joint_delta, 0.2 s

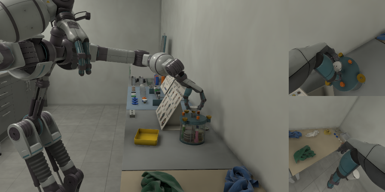R joints 126 81 -72 139 80 -115 90, 460 -386 1299, 0 0 -100, 75 -67 -1, 119, tips 21 -14 152, 30 130 154, 6 130 155. L joints 98 50 -84 101 46 -77 76, 803 257 1011, 1 -2 -100, -93 -36 0, 47, tips 22 -25 153, 34 -92 155, 9 -93 155. Torso joints 504. Base. Camera 953 -1176 1417, -29 93 -24, 95 30 1

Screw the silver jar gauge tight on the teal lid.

R498501498500499502500500t500500500i500500500m500500500 L496427510452480296747501t501501500i500499499m500499500 B500500500
